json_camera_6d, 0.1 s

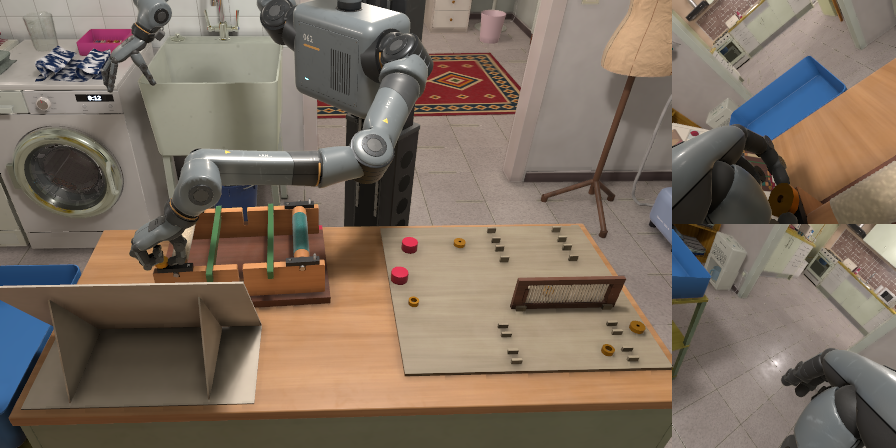R -595 -407 1571, -1 80 60, -93 20 -29, 96, tips 17 -13 122, 29 106 123, 6 107 125, -18 107 121. L -355 85 1096, -1 81 59, 98 -9 15, 13, tips 18 -25 109, 26 -65 110, 6 -45 64, -14 -43 56. Base. Camera 839, 1 -80 -60
{"right": {"position": [-0.595, -0.407, 1.571], "rotation": [0.357, 0.563, -0.746, -0.934, 0.203, -0.295], "gripper": 0.096, "thumb": [0.017, -0.013, 0.122], "index": [0.029, 0.106, 0.123], "middle": [0.006, 0.107, 0.125], "ring": [-0.018, 0.107, 0.121]}, "left": {"position": [-0.355, 0.085, 1.096], "rotation": [-0.175, -0.580, 0.795, 0.985, -0.093, 0.148], "gripper": 0.013, "thumb": [0.018, -0.025, 0.109], "index": [0.026, -0.065, 0.110], "middle": [0.006, -0.045, 0.064], "ring": [-0.014, -0.043, 0.056]}, "base": [0.000, 0.000, 0.000]}

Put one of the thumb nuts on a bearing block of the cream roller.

{"right": {"position": [-0.595, -0.408, 1.571], "rotation": [0.357, 0.562, -0.746, -0.934, 0.202, -0.295], "gripper": 0.096, "thumb": [0.017, -0.013, 0.122], "index": [0.029, 0.106, 0.124], "middle": [0.006, 0.107, 0.125], "ring": [-0.018, 0.107, 0.121]}, "left": {"position": [-0.354, 0.084, 1.096], "rotation": [-0.175, -0.581, 0.795, 0.984, -0.094, 0.148], "gripper": 0.015, "thumb": [0.018, -0.023, 0.108], "index": [0.026, -0.066, 0.109], "middle": [0.006, -0.045, 0.064], "ring": [-0.013, -0.043, 0.056]}, "base": [0.000, 0.000, 0.000]}
